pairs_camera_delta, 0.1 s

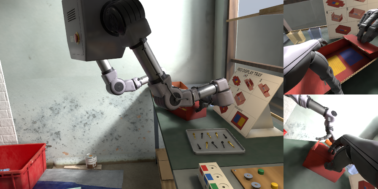R 300 68 1199, -21 65 73, -35 -75 56, 37, tips 15 21 124, 23 73 125, 5 72 125, -11 41 66, -27 38 60. L 236 60 1345, 16 96 -21, -97 12 -21, 96, tips 15 38 106, 29 -132 104, 5 -133 105, -19 -133 101, -45 -127 79. Base. Camera 450, -5 -97 -25

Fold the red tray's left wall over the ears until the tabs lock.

R: position x=-2 y=+12 z=+4 rotation rx=-8.4 ry=+0.5 rz=-2.4 grip=-32 thumb thumb_x=+2 thumb_y=+24 thumb_z=-6 index index_x=-1 index_y=-12 index_z=-3 middle middle_x=+0 middle_y=-11 middle_z=-3 ring ring_x=+0 ring_y=+0 ring_z=-3 little little_x=+0 little_y=+0 little_z=-3 | L: position x=-5 y=+16 z=-2 rotation rx=-2.1 ry=+0.7 rz=+0.0 thumb thumb_x=-8 thumb_y=-7 thumb_z=+4 index index_x=+0 index_y=+1 index_z=+1 middle middle_x=+0 middle_y=+0 middle_z=+1 ring ring_x=+0 ring_y=+0 ring_z=+0 little little_x=+0 little_y=+3 little_z=+2 | base forward=+0 left=+0 turn_left=+0.0
